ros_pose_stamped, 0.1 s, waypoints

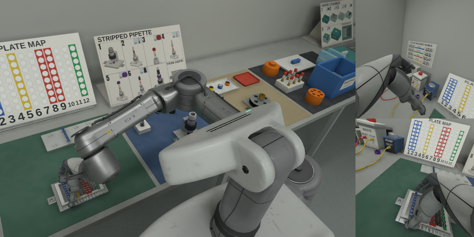R 491 198 29, 0 39 -92, 100 -2 -1, 65, tips 10 -4 134, 16 106 135, 7 47 80, -11 43 71. L 476 394 390, 77 -14 -62, -40 -86 -31, 104, tips 9 10 133, 25 -112 135, 6 -113 135, -11 -113 131. Base. Camera -60 221 765, 61 -45 -65, -51 -85 11
right_pose: {position: {x: 0.4911, y: 0.1985, z: 0.0291}, orientation: {x: -0.702, y: -0.685, z: -0.138, w: 0.141}}
right_gripper: {position: 0.0648}
right_thumb: {thumb_x: 0.0096, thumb_y: -0.0042, thumb_z: 0.1338}
right_index: {index_x: 0.0165, index_y: 0.1064, index_z: 0.1351}
right_middle: {middle_x: 0.0066, middle_y: 0.0472, middle_z: 0.0799}
right_ring: {ring_x: -0.0105, ring_y: 0.0432, ring_z: 0.0709}
left_pose: {position: {x: 0.4757, y: 0.3939, z: 0.3902}, orientation: {x: -0.862, y: 0.259, z: -0.433, w: 0.051}}
left_gripper: {position: 0.1037}
left_thumb: {thumb_x: 0.0088, thumb_y: 0.0099, thumb_z: 0.1331}
left_index: {index_x: 0.0249, index_y: -0.1125, index_z: 0.1348}
left_middle: {middle_x: 0.0065, middle_y: -0.1125, middle_z: 0.1353}
left_ring: {ring_x: -0.0114, ring_y: -0.1132, ring_z: 0.1313}
base: {forward: 0.0000, left: 0.0000, turn_left: 0.000}

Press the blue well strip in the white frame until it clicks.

right_pose: {position: {x: 0.4718, y: 0.1980, z: 0.0489}, orientation: {x: -0.708, y: -0.684, z: -0.097, w: 0.147}}
right_gripper: {position: 0.0659}
right_thumb: {thumb_x: 0.0097, thumb_y: -0.0049, thumb_z: 0.1339}
right_index: {index_x: 0.0165, index_y: 0.1063, index_z: 0.1351}
right_middle: {middle_x: 0.0066, middle_y: 0.0473, middle_z: 0.0802}
right_ring: {ring_x: -0.0105, ring_y: 0.0432, ring_z: 0.0710}
left_pose: {position: {x: 0.4758, y: 0.3938, z: 0.3901}, orientation: {x: -0.862, y: 0.259, z: -0.433, w: 0.052}}
